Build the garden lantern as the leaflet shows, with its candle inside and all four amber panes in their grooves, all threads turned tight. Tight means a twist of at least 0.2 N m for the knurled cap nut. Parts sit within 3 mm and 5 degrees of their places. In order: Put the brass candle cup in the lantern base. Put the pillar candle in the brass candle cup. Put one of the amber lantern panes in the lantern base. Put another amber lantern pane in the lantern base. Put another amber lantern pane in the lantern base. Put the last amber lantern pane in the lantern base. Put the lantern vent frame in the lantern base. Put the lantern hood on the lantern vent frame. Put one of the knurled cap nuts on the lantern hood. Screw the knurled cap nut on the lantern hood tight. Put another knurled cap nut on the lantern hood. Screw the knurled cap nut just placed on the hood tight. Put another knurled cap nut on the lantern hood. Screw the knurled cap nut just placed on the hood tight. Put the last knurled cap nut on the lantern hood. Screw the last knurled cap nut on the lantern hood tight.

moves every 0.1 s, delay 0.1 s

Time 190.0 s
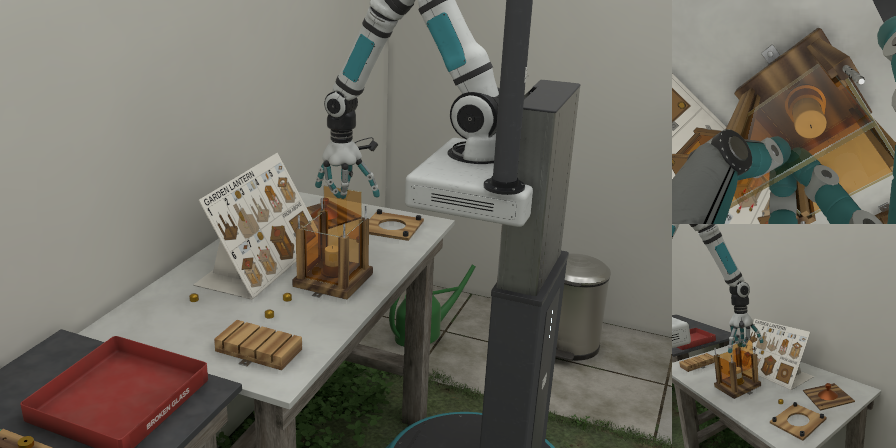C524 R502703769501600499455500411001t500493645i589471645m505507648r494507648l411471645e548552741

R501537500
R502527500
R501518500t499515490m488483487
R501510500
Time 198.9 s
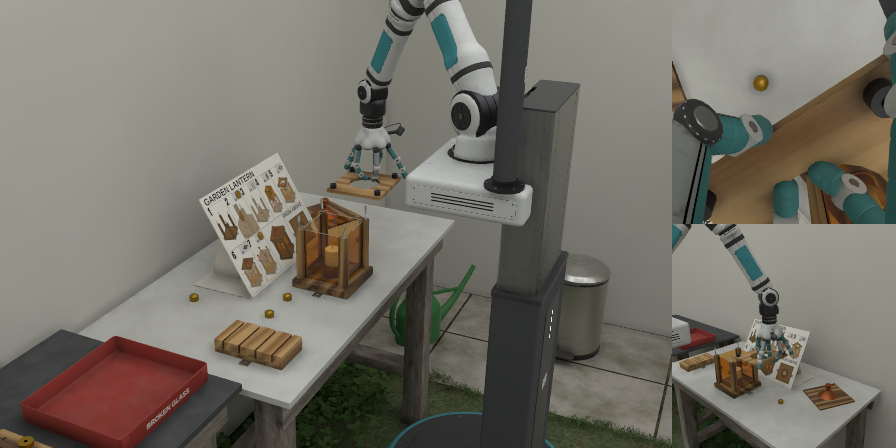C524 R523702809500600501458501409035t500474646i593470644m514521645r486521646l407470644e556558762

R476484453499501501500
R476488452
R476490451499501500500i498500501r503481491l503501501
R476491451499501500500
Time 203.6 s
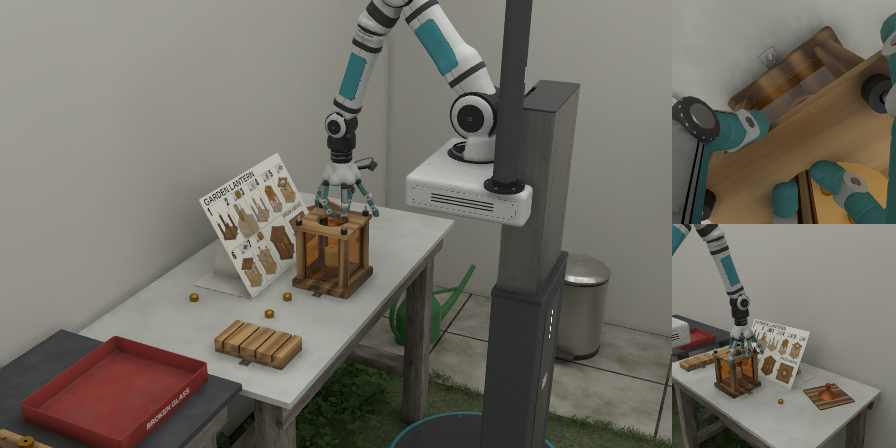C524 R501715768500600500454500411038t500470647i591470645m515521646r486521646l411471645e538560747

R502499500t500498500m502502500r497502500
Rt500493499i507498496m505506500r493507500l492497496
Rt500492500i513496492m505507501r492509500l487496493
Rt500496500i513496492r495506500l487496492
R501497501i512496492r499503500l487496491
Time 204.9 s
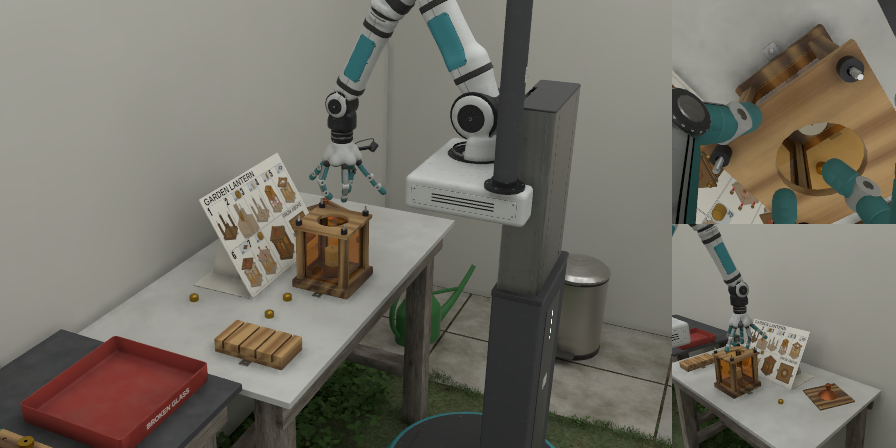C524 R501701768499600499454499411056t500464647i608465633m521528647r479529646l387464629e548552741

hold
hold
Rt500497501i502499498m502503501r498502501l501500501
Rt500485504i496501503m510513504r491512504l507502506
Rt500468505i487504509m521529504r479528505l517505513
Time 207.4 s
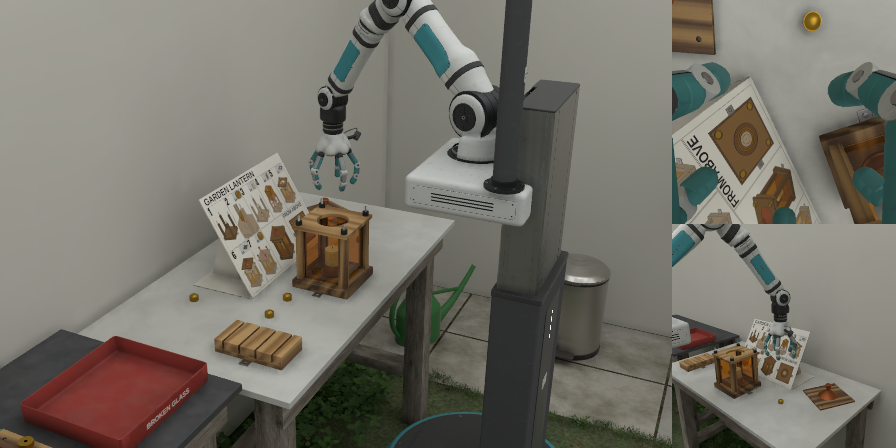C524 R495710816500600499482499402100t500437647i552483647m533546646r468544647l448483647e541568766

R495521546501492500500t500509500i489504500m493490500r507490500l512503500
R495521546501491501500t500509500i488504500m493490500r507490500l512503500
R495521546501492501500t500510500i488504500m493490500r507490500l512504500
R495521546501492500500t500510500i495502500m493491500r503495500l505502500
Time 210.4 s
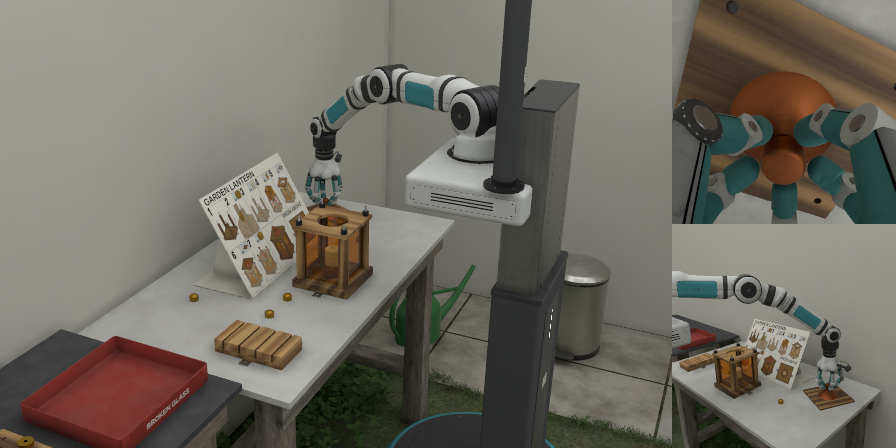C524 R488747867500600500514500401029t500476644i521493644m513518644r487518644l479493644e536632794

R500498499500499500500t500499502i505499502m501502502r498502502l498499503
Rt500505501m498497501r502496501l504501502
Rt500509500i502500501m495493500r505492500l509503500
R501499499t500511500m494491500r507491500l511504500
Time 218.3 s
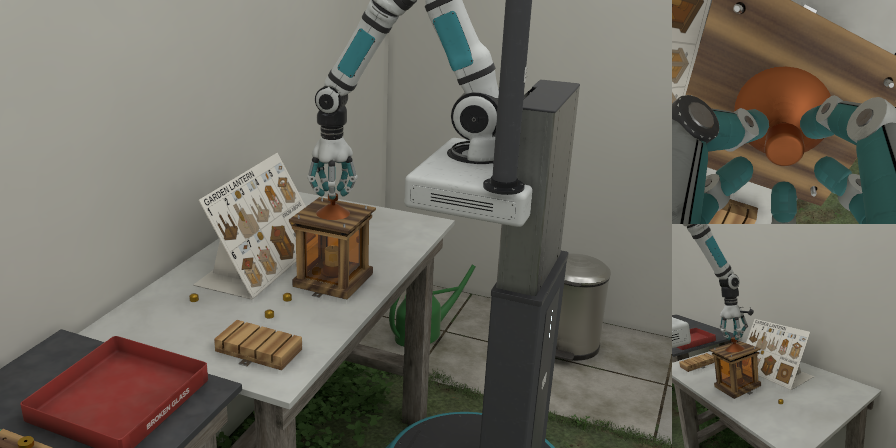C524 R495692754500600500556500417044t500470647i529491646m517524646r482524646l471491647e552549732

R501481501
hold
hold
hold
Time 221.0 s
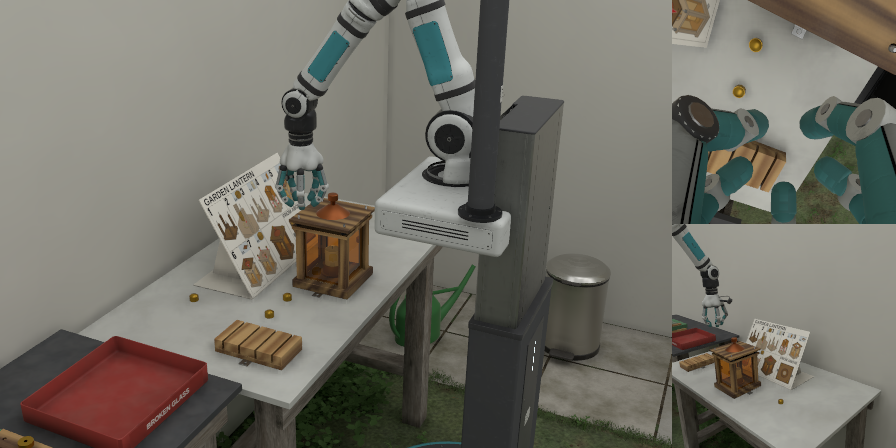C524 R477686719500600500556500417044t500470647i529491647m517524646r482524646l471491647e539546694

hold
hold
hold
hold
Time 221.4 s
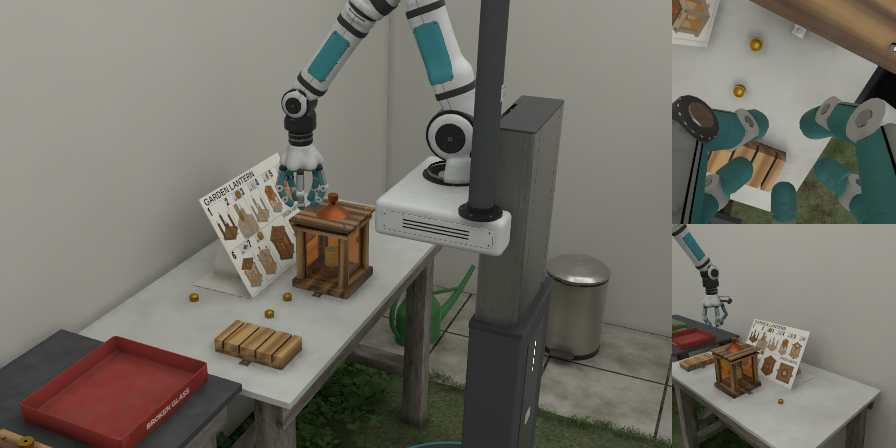C524 R477686718501600500556500417044t500470647i529491647m517524646r482524646l471491647e539546694

R495509497t500497500i503499500m502503500r498503500l497499500
R487520492
R480530489500499500500
R476535487
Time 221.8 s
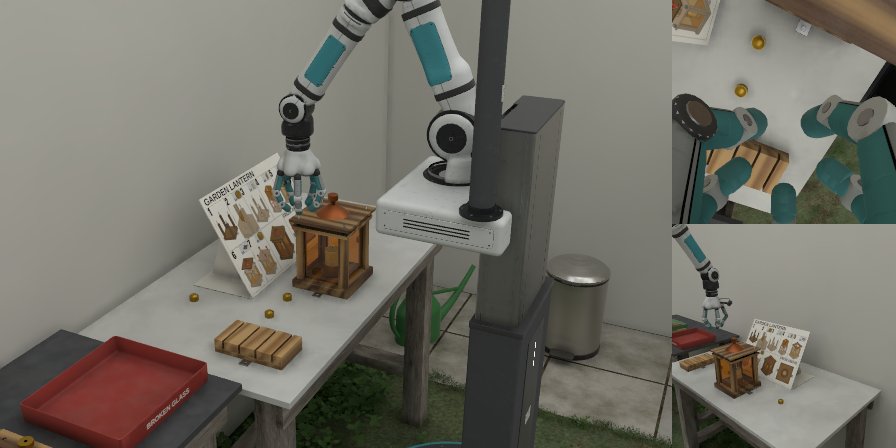C524 R474690717501600500556500417048t500468647i530490647m519526646r481526646l470490647e534548695

R477540487500499501500
R481543489
R485545491
R488547493499499501500
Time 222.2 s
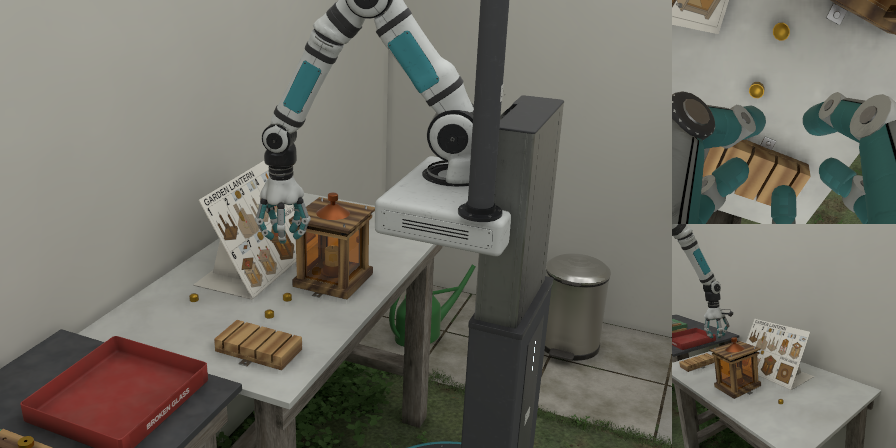C524 R464707711501600500558500418050t500467647i532490647m519527646r480527647l468490647e516558697

R489548494
R489547494
R490545494
R491543494
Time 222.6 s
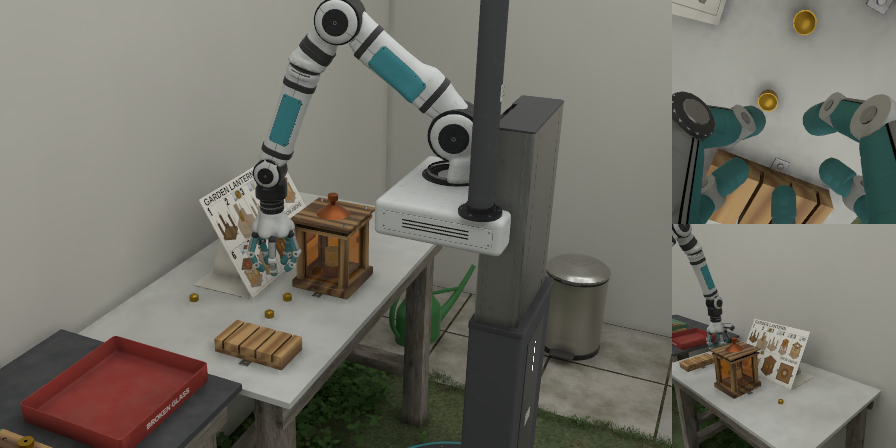C524 R458728708501600500558499419050t500467647i532490647m519527646r480527647l468490647e499573699

R492536495
R495526496500499501500
R498513498
hold
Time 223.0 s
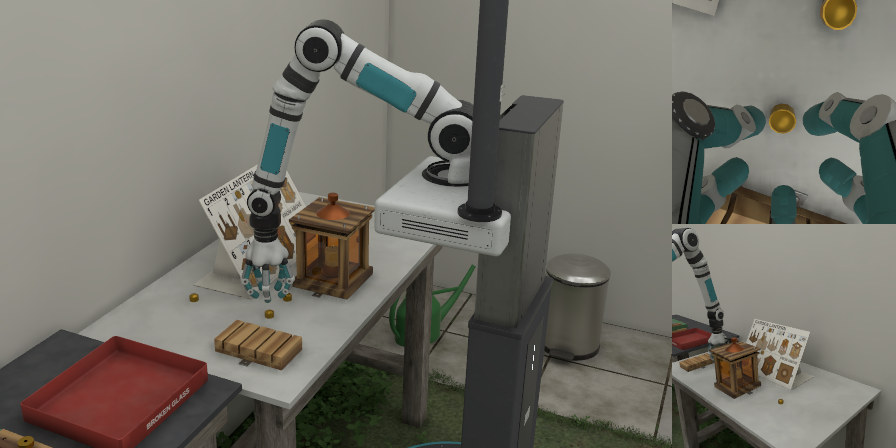C524 R454744706501600500559499419050t500467647i532490647m519527646r480527647l468490647e490586699

hold
hold
R501508501t500502500i498500500m499499500r501499500l502501500
R501517501t500505500i495501500m498496500r503496500l505502500
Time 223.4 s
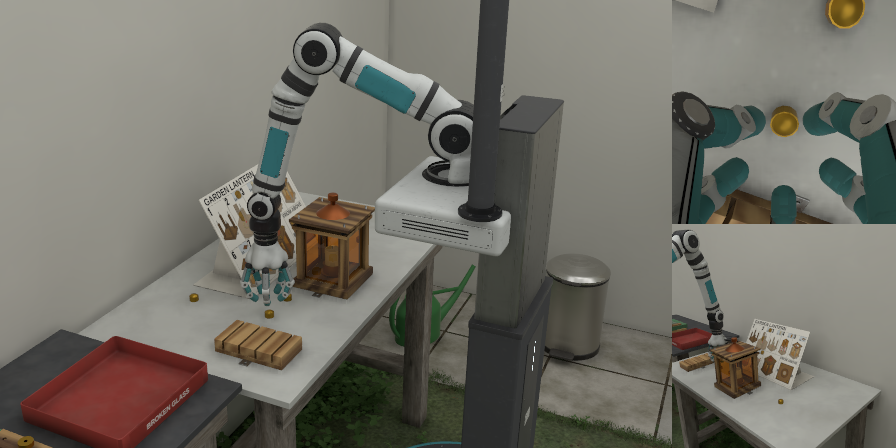C524 R454745705500600500559500419050t500467647i532490647m519527646r480527647l468490647e489587699

R502522500
R502521500t500505500i495502500m497496500r503496500l505501500
R502517500t500501500i499501500m499499500r501499500l501500500
R501511501501500501500t500506498i492503497m495494497r505493497l508502497
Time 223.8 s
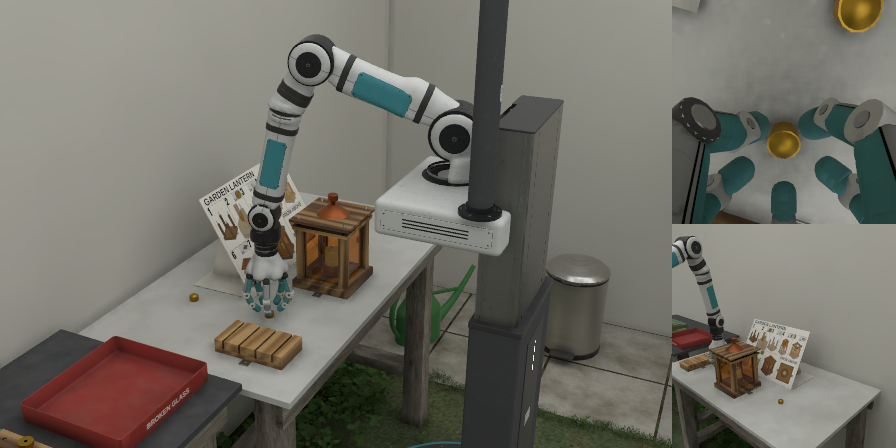C524 R454754705500600500559499419042t500472647i527491647m517523646r483524647l473491647e486595699

R501506501t500501500i499501500m499499500r501499500l502501500
R501501500t500502499i496501499m498498499r502497499l504501499
Rt500506497i491503496m495493496r505493496l509503496
Rt500499501i501500501m500500501r500501501l498499501
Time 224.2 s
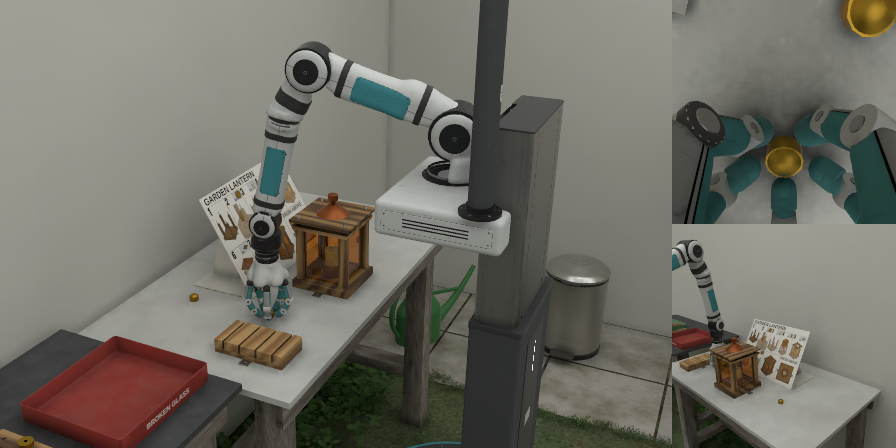C524 R454758706500600500559500419034t500475646i524492646m515521646r485520646l477492646e484598699

Rt500499502i502499502m501502502r499502502l499500502
Rt500500502i501500503m501501503r499501503l499500503
Rt500506501i495501501m498497501r503496501l506502501
Rt500510500i491503500m495493500r506492500l505502500
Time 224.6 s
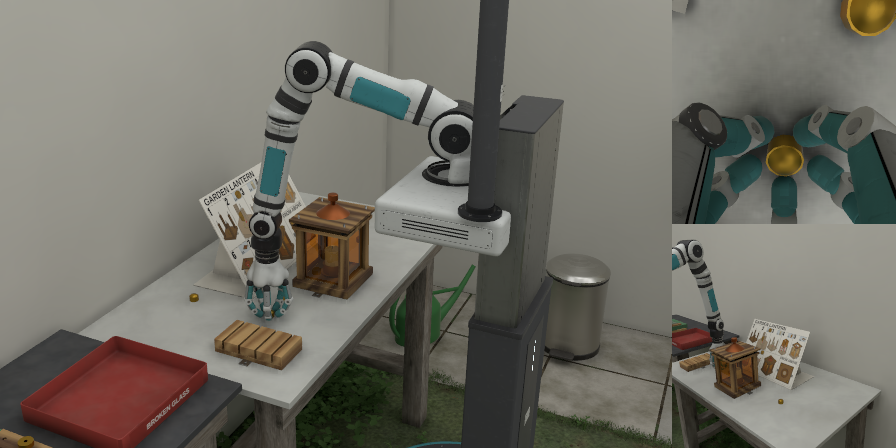C524 R454758706500600500559501419033t500476647i523493647m514520646r486520647l478493647e484598699

Rt500505500i494502500m494492500r503495500l506502500
Rt500506500i494502500m497496500r503495500
Rt500503498i495502497m498497498r503496497l506502497
Rt500508496i489503494m495493494r507491494l511504494
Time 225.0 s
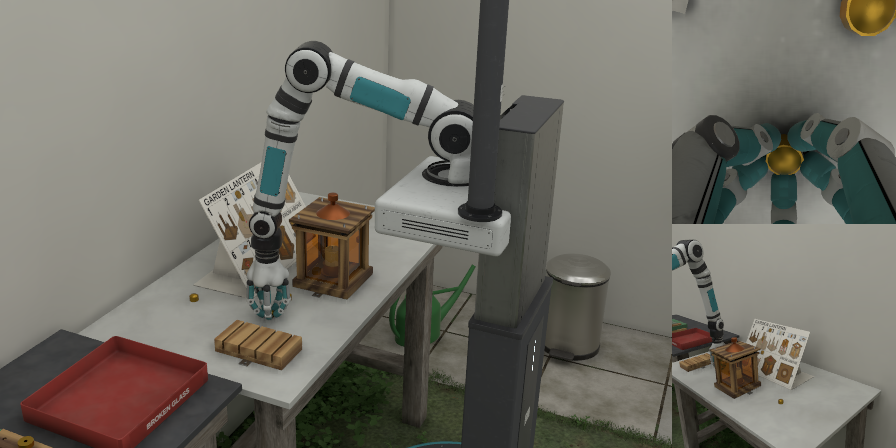C524 R454757706500600500559501419021t500483648i517494648m511515648r489515648l482494648e485597699

Rt500511493i484505490m491488491r510487490l516505490
R501497500i484505490m490487491r510486490l516505490
R503485501
R505471502r509487491
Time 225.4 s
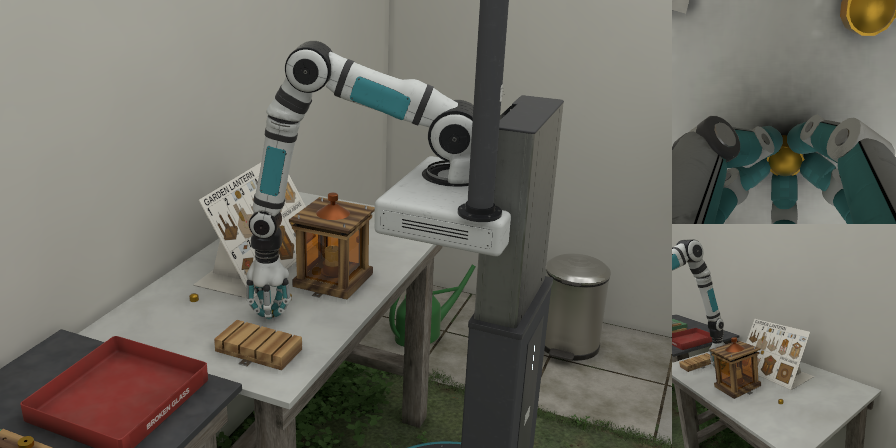C524 R454757705500600500559501419019t500484646i516495647m511515646r490515647l484494647e485597699

R508457505
R512450507l514506492
R519449510
R525452513499499499500
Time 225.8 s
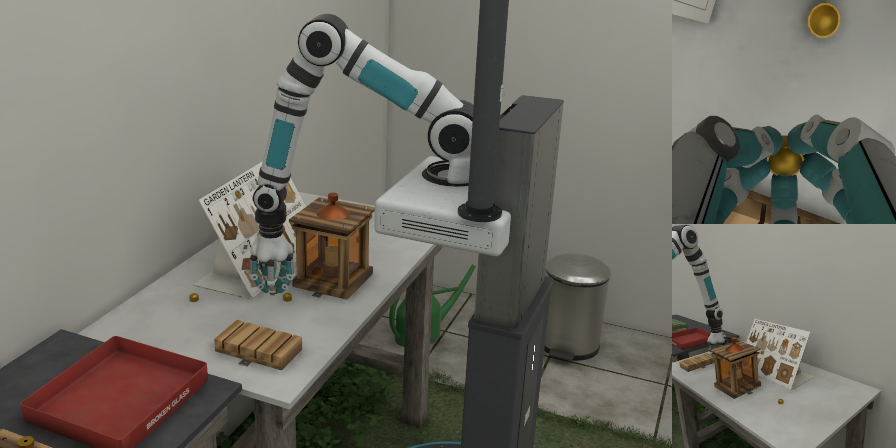C524 R458738708499600501559501419019t500484646i516495647m511515646r490515647l484495647e492583699

R528454515
R529454516500499499500
R530454516
R531456516500499500500
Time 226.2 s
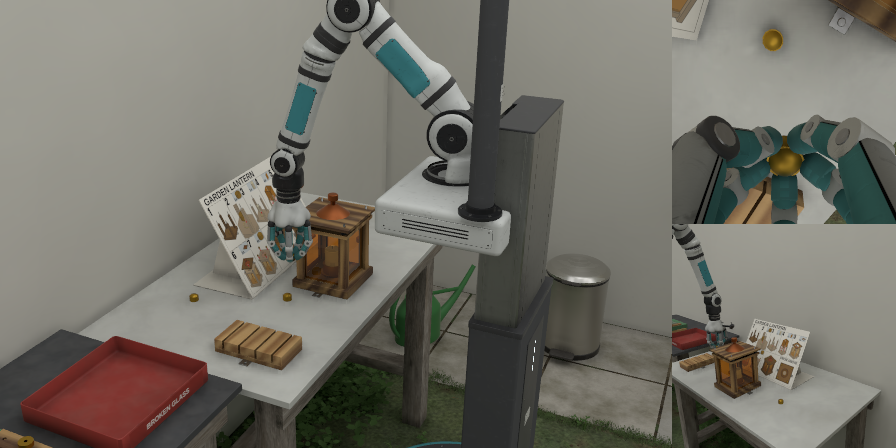C524 R470718714500600500560500420019t500484646i516495647m511515646r490515647l484495647e508565701

R534460518500498500500
R538464520
R540466521500499499500
R540469522500498499500
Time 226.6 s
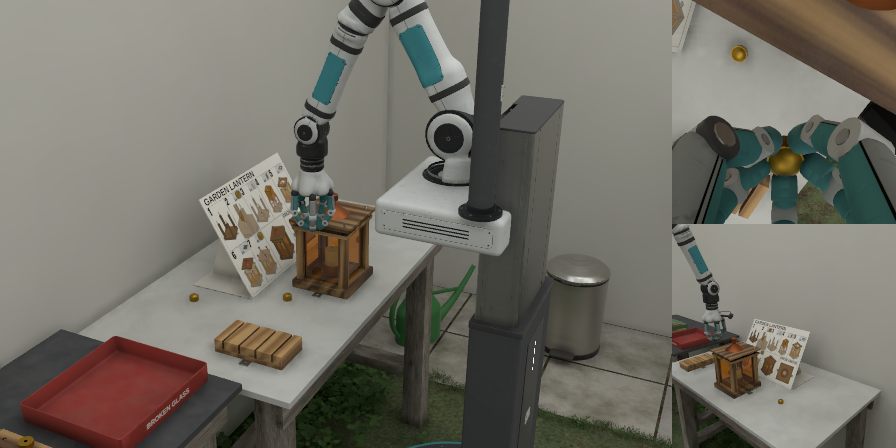C524 R485701722499600500562501421019t500484646i516495647m511515646r490515647l484495647e528551700

R541484523
R540501521500499499500
R527516515500499499500i484503491m489489491
R513522508
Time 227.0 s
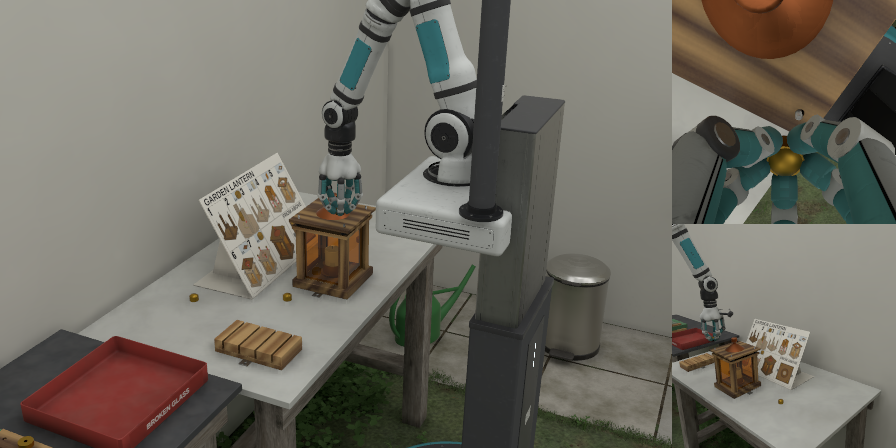C524 R501697731499600500563500423019t500484646i516495647m511515646r490515647l484495647e543546700

R504516503
hold
hold
hold
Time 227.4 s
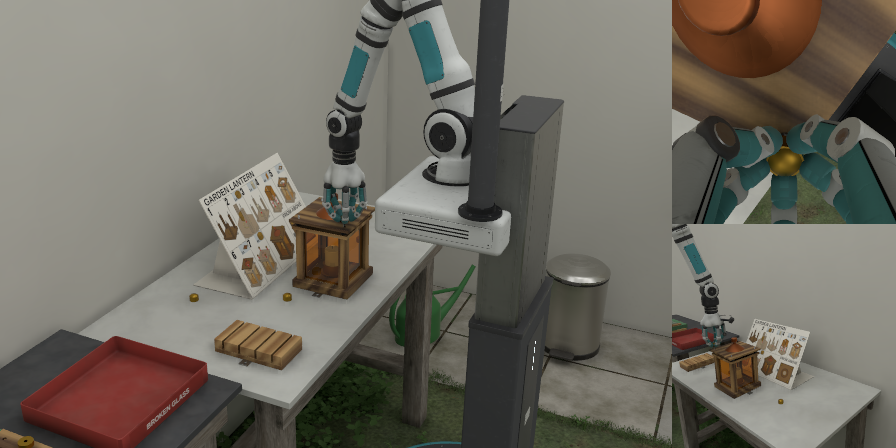C524 R503702732500600500564500423019t500484646i516495647m511515646r490514647l484495647e538548704

R501500500
R500502500
R500504500
R501505500
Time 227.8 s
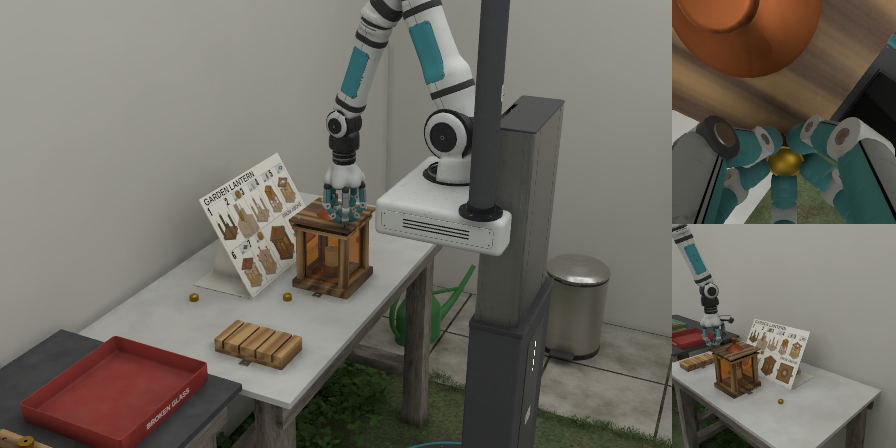C524 R503703732500600500564500423019t500484646i516495647m511515646r490514647l484495647e538549705

R501505500l514507491
R501504500
R501504500
R502503500
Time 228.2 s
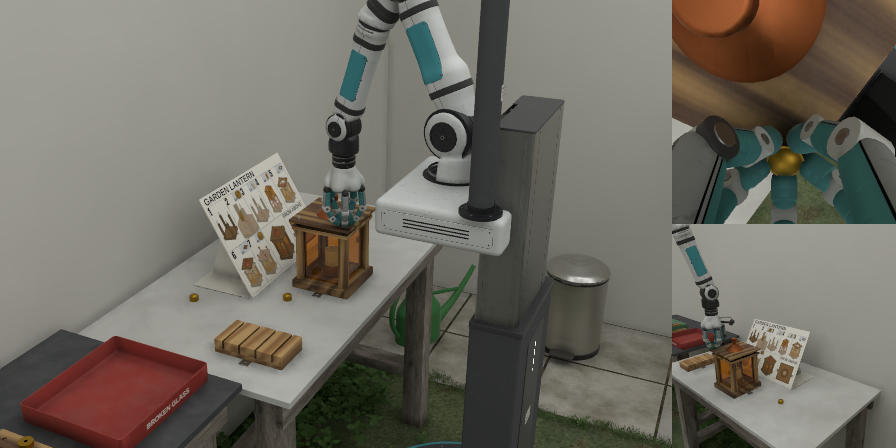C524 R502705732500600500564500423019t500484646i516495647m511515646r490514646l484495647e536550706

R501499500
hold
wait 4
R501499499500503500500
R502499499500522500500
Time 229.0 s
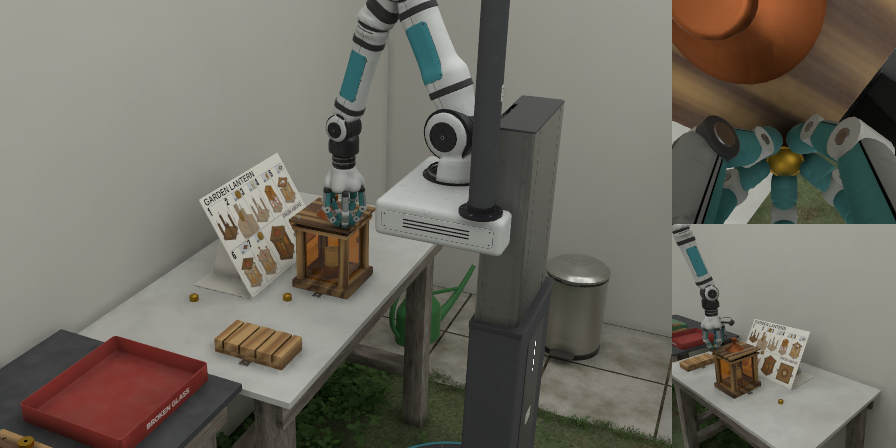C524 R503706732500600500564500423019t500484646i516495647m511515646r490515646l484495646e536550707

R502500500500542500500
R501500499500552500500
R501499499500553500500
R501499500500553500500
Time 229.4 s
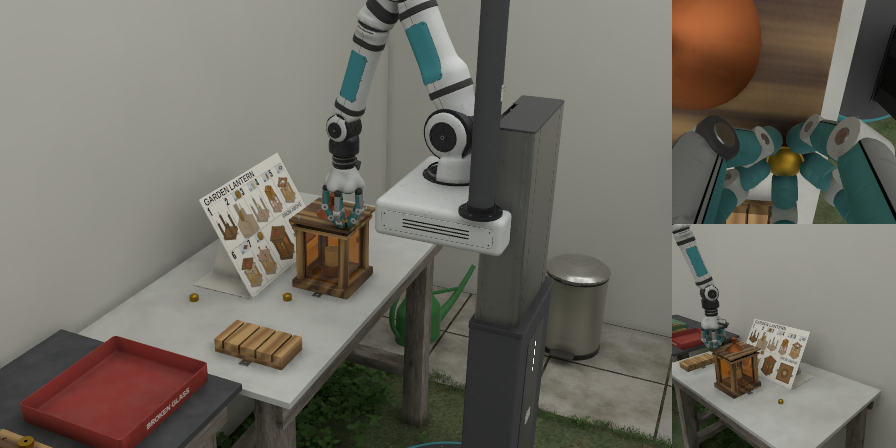C524 R503706732500600500517500401019t500484646i516494647m511514646r490515646l484495646e536550706

R501500499500553500500
R501499499500553500500
R501499500500553500500
R500500500500553501500i484505491m488490492l514506492
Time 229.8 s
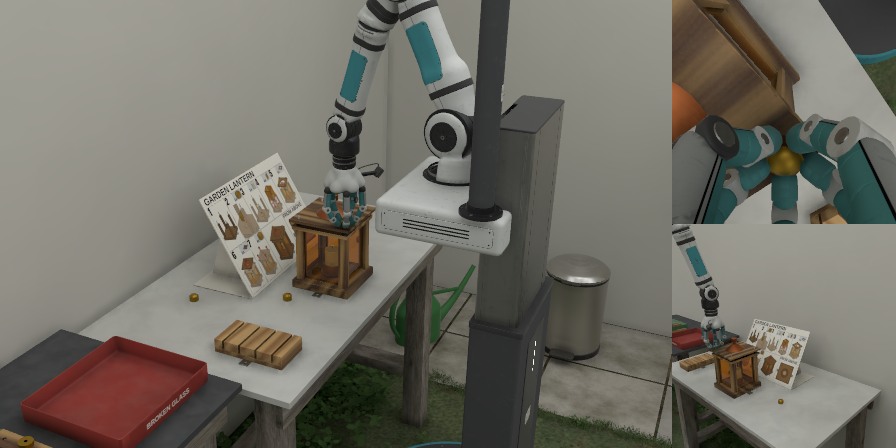C524 R503706732500600500442500419019t500484646i516494647m511514646r490515646l484495646e536550706

R500499500500554501500
R500499500500554500500
R500500500500553500500
R500499500500553501500
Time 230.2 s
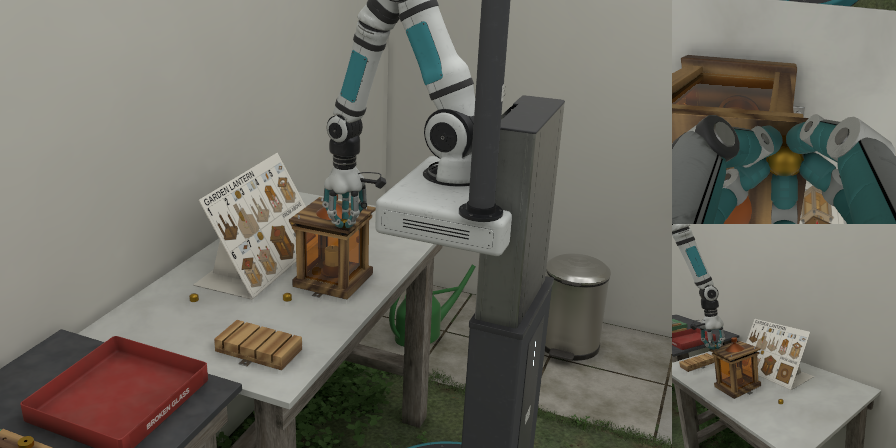C524 R503706732500600500401500486019t500484646i516495647m511515646r490514646l484495647e536550706

R500499501500553501500
R500499501500553500500
R500499501500553500500
R500499501500553501500
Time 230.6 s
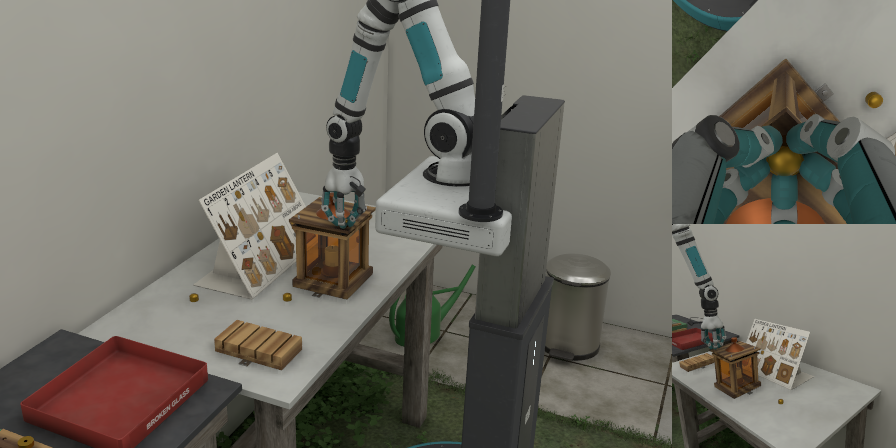C524 R503706732500600500420500560019t500484646i516495647m511515646r490514646l484495647e536550706

R500499501500553501500
R500499501500554501500
R501499501500554500500
R501499501500553500500
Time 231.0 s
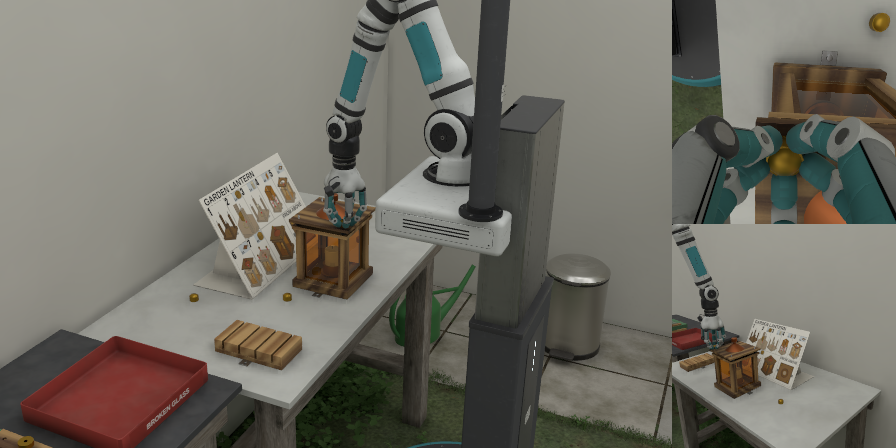C524 R503706732500600500488500599019t500484646i516495647m511515646r490514646l484495647e536550706

R501499501500553500500
R501499501500553501500
R501499501500553501500
R502499501500553500500
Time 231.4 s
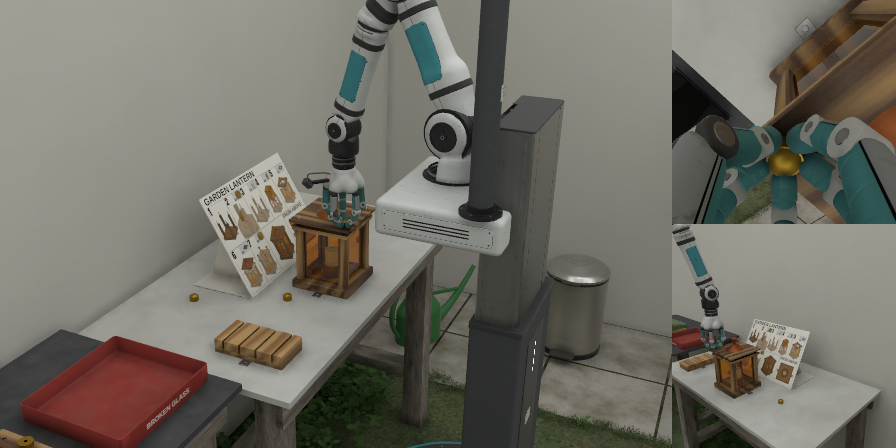C524 R502706732500600500562500578019t500484646i516495647m511515646r490514646l484495647e536550706

R502499501500553500500
R502499501500553500500
R502499500500554500500
R502499500500553500500
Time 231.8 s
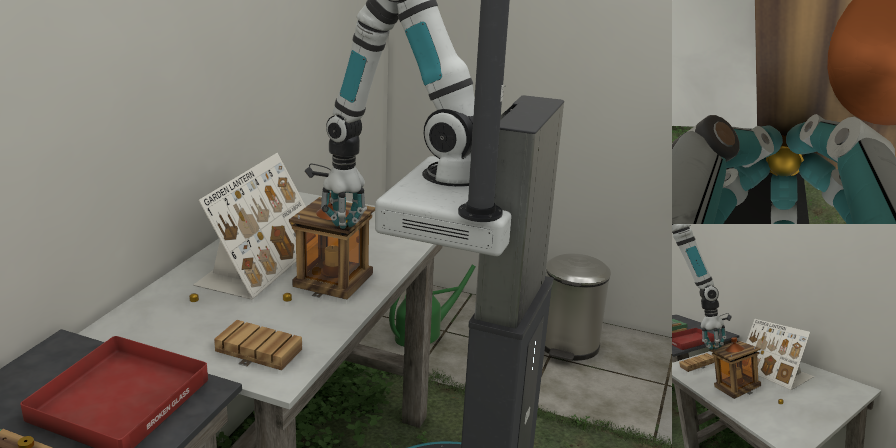C524 R502706732500600500599500510019t500484646i516495647m511515646r490514646l483495647e536550707

R502499500500539500500
R502499500500518500500
hold
hold
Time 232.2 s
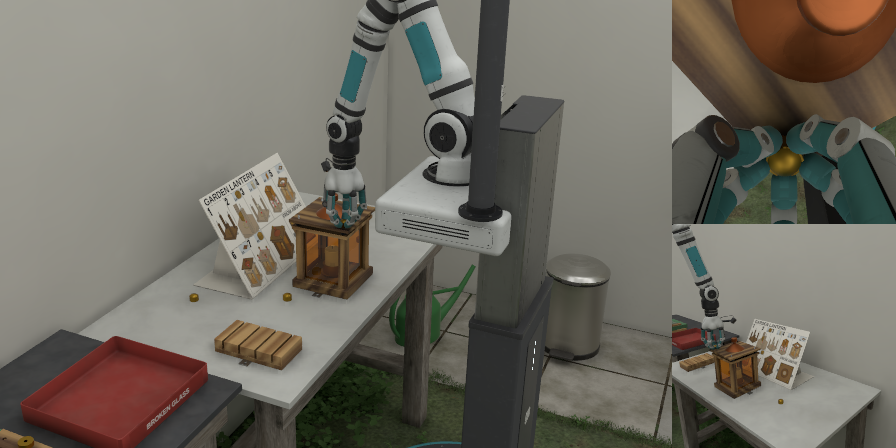C524 R502706732500600500590500456019t500484646i516495647m511515646r490514646l484495647e536550707

Rt500507497i489503494m492493495r506491495l510505495
R502499500500499500500t500502499i497501499m498498499r502497499l503502499
R502499500500498500500t500499500i501500500m500501500r500501500l499500500
R502500500500494500500
R501500500500477500500t500499499m500501499r500501499
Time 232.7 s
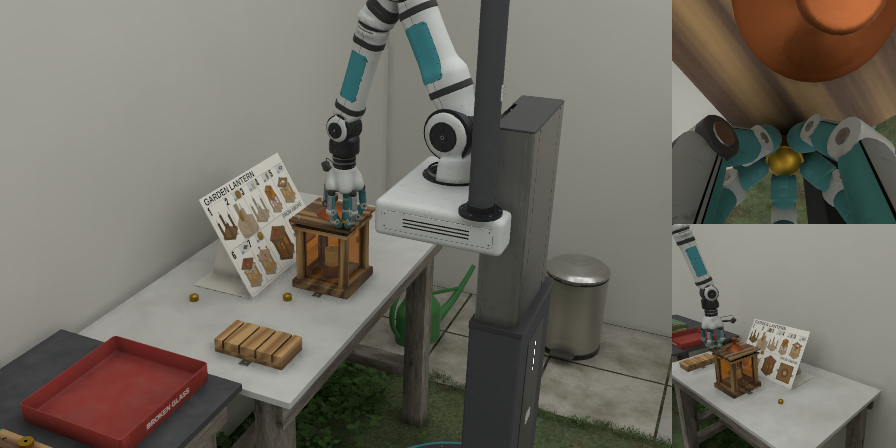C524 R503706732500600500590500457021t500483647i517494647m511515646r489515647l482494647e536550706

R501499500500458500500i501500499m501501499r500501499l499500499
R501499500500449500500t500497500i503498500m502503500r498503500l497500500
R501499500500447500500t500494500i505497500m503504501r497505500l495499500
R501500500500447500500t500494500r497504500
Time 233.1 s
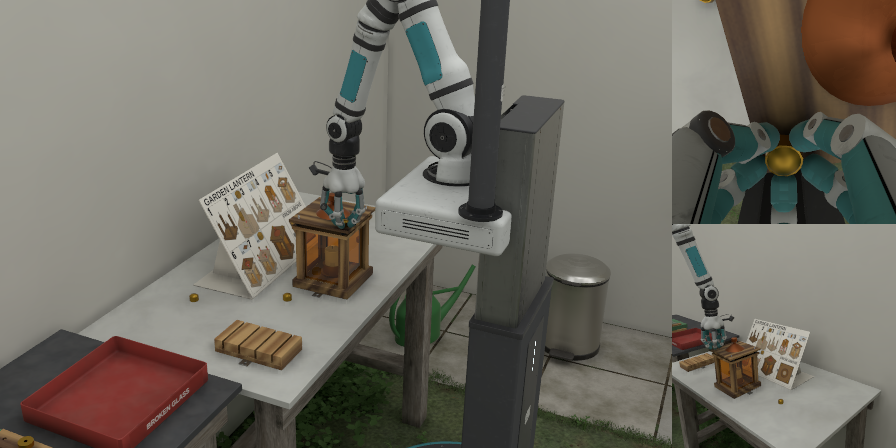C524 R503706732500600500600500508024t500481646i519494647m512517646r488517646l481494647e536550706

R501500500500447500500t500496500i503499500m501501501r499502500
R501499500500447500500t500499500
R501499501500447500500r500499500
R501499501500447500500t500501500
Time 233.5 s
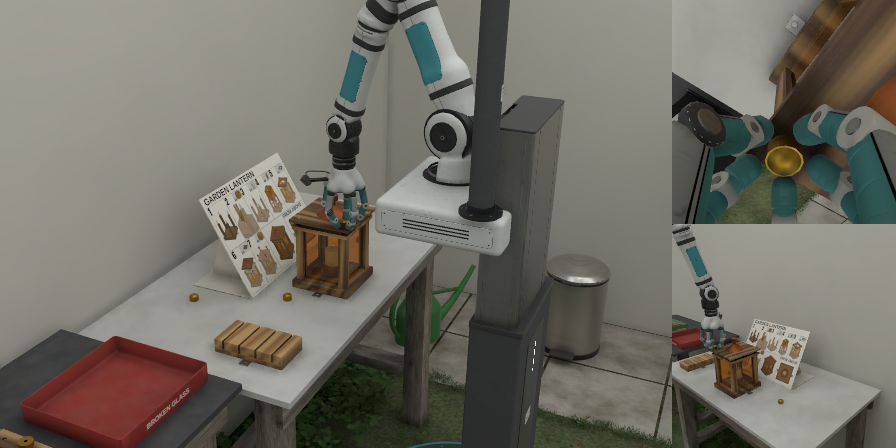C524 R503706732500600500564500577033t500475646i523492647m514520647r486520646l477493647e536550706

R501500500500447500500
R501500500500447500500
R501499500500447500500
R501499500500447500500
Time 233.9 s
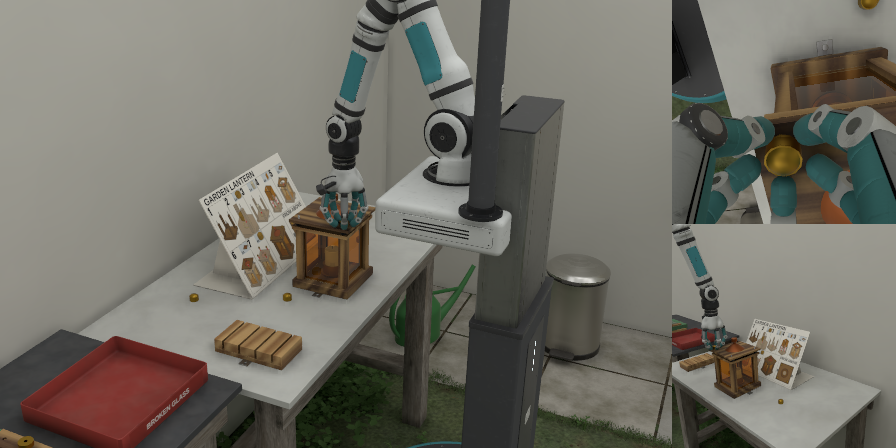C524 R503706732500600500489500599032t500476646i523492647m514519647r485519646l477493647e535550707

R502499500500447500500
R502499500500447500500
R501499500500447500500
R501500500500447500500
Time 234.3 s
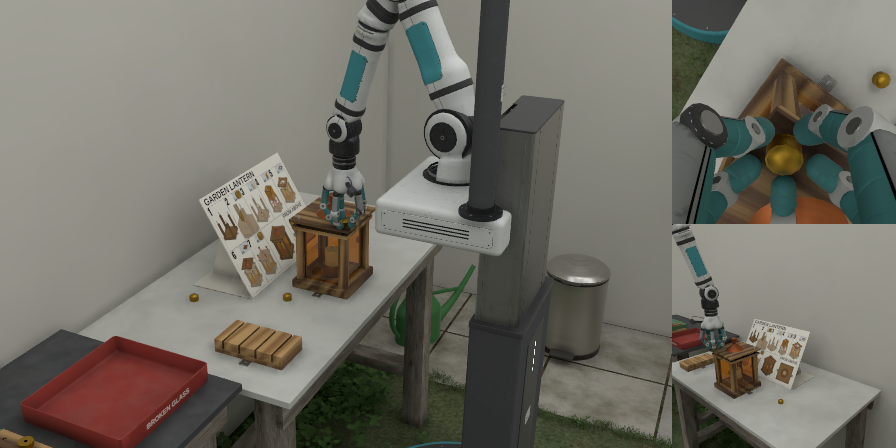C524 R503706732500600500421500562032t500476646i523492647m514519647r485519646l477493647e536550706

R501500500500447500500
R501499500500448500500
R501499500500448500500
R501499501500447500500
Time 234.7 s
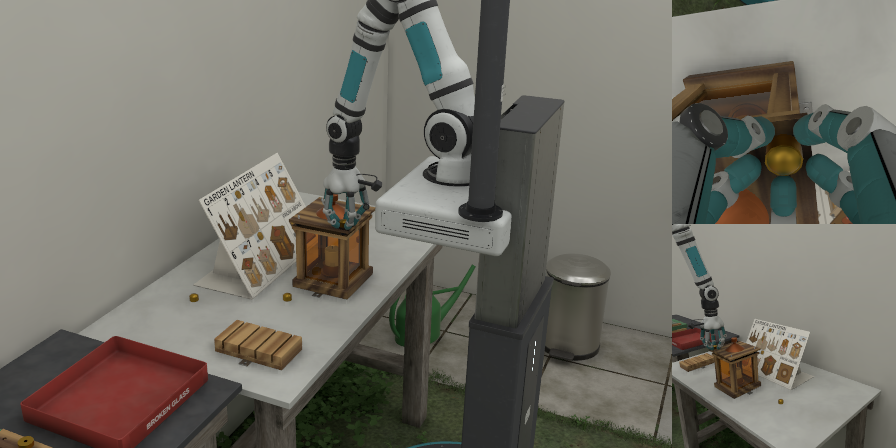C524 R503706732500600500401500488032t500476646i523492647m514519647r485519646l477493647e536550706

R501500501500447500500
R501500500500447500500
R501499500500447500500
R501499500501447500500
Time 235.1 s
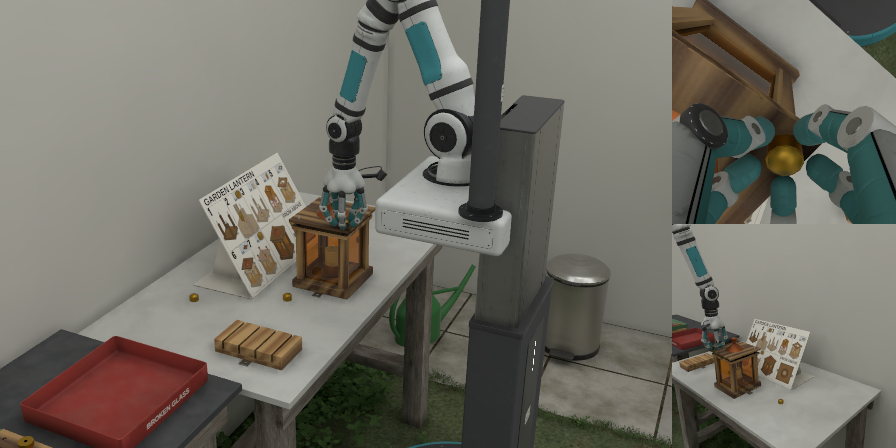C524 R503706732500600500439500421032t500476646i523492647m514519647r485519646l477493647e536550707

R501499500501447500500
R501499500500447500500
R501499500500447500500
R501500500500447500500
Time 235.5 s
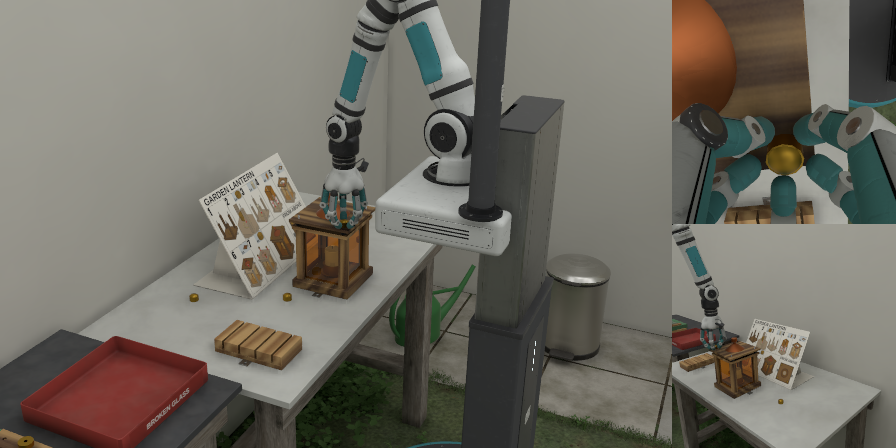C524 R503706732500600500514500401032t500476646i523492647m514519647r485519646l477493647e536550706

R502500500500461500500
R502499500500482500500
R501499500
hold
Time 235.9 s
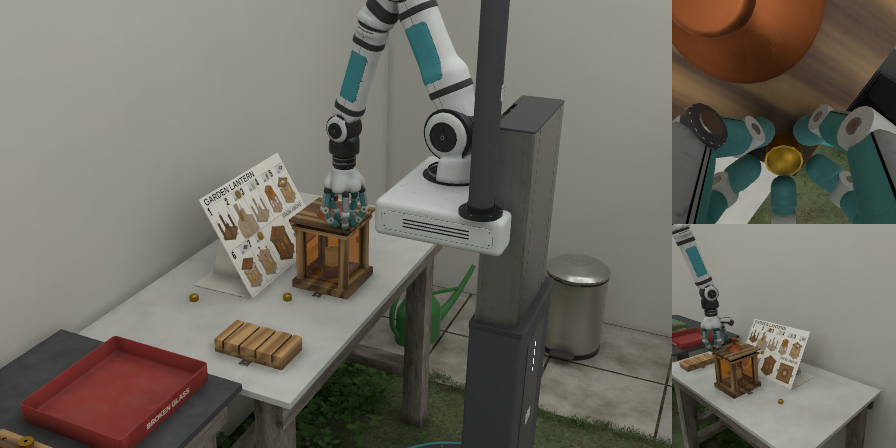C524 R503706732500600500564500423032t500476646i523492647m514519647r485519646l477493647e536550706

hold
hold
Rt500502500i498501500m498498500r501499500l503501500
R501500500500505500500t500505500i494502500m497495500r503496500l506502500
R501500500500523500500t500508500i491503500r505493500
